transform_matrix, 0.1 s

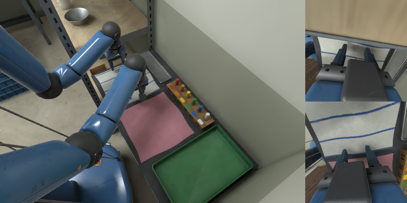R 433 198 38, -3 19 -98, 99 15 0, 56. L 403 402 36, -2 15 -99, 99 14 0, 56. Base. Camera 340 -272 695, 19 51 -84, 93 -37 -1
right matrix: -0.144 0.989 -0.030 0.433 0.970 0.147 0.194 0.198 0.196 -0.001 -0.981 0.038; gripper: 0.056
left matrix: -0.143 0.989 -0.024 0.403 0.978 0.145 0.153 0.402 0.154 -0.002 -0.988 0.036; gripper: 0.056
base: 0.000 0.000 0.000

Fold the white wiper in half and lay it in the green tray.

right matrix: -0.144 0.989 -0.029 0.433 0.970 0.147 0.195 0.197 0.198 0.000 -0.980 0.023
left matrix: -0.150 0.988 -0.025 0.402 0.978 0.152 0.146 0.402 0.148 -0.002 -0.989 0.021
